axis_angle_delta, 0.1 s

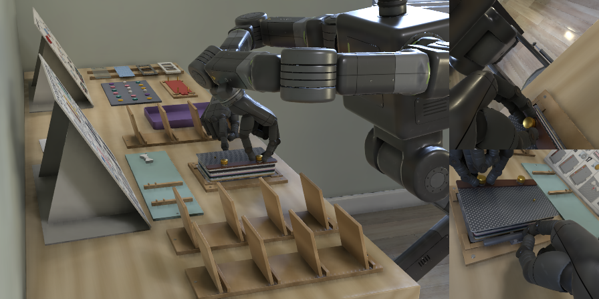R 380 -133 17, -21 24 -95, 70 72 3, 0, tips 32 78 94, 29 110 122, 5 40 64, -10 37 59, -22 38 55. L 372 33 49, 0 0 -100, 99 -17 0, 11, tips 16 -33 124, 24 -59 126, 6 -59 125, -10 -43 56, -22 -42 51. Base. Camera 825 1296 531, -27 -90 -33, -96 29 0

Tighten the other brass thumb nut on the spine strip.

right position: -0.1 0.2 -0.3; rotation: -0.73 0.64 0.23 1.3; thumb: 0.0 0.0 0.0; index: 0.0 0.4 -0.2; middle: 0.0 0.0 0.0; ring: 0.0 0.0 0.1; little: 0.0 0.0 0.0
left position: 0.1 0.0 -0.1; rotation: 0.00 0.00 1.00 24.5; gripper: 1.5; thumb: -0.1 0.1 0.0; index: 0.0 -0.1 0.0; middle: 0.0 -0.3 0.0; ring: 0.0 0.0 0.0; little: 0.0 0.0 0.0
base: 0.0 0.0 0.0
